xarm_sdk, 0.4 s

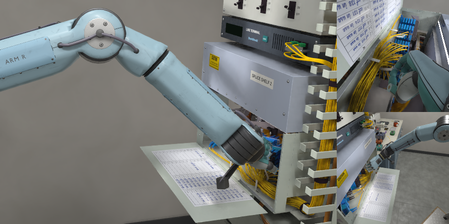R 851 498 1013, 62 56 -55, -67 74 0, 0, tips 18 39 106, 20 51 108, 6 44 68, -10 42 60, -22 41 54. Camera 999 -625 1485, -35 89 -29, 92 38 5
arm.set_servo_cartesian([850.7, 498.4, 1013.3, -179.9, 57.0, -137.9])
arm.set_gripper_position(0)
arm.move_thumb(17.7, 39.4, 106.0)
arm.move_index(19.9, 50.7, 107.7)
arm.move_middle(6.4, 44.1, 67.9)
arm.move_ring(-9.9, 41.8, 59.9)
arm.move_little(-21.7, 40.6, 54.3)

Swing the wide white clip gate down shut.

arm.set_servo_cartesian([835.0, 493.9, 997.6, -180.0, 56.9, -138.0])
arm.move_thumb(18.7, 46.4, 103.0)
arm.move_index(20.8, 43.7, 103.8)
arm.move_middle(6.5, 44.1, 63.8)
arm.move_ring(-9.9, 42.8, 57.4)
arm.move_little(-21.8, 41.8, 51.8)
